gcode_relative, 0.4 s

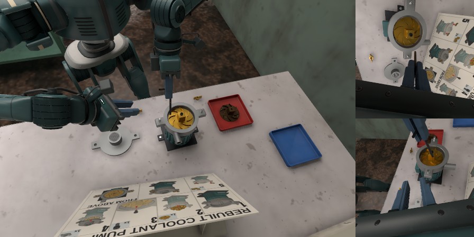R 456 -103 227, 0 76 -65, 100 0 1, 22. L 490 3 252, 31 -19 -93, 80 -47 36, 5. Base. Camera 756 -215 705, -35 36 -86, 62 78 7

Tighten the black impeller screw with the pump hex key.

T2 G91 G1 X12.9 Y10.1 Z0.1 A4.4 B7.5 C27.9 S0.3
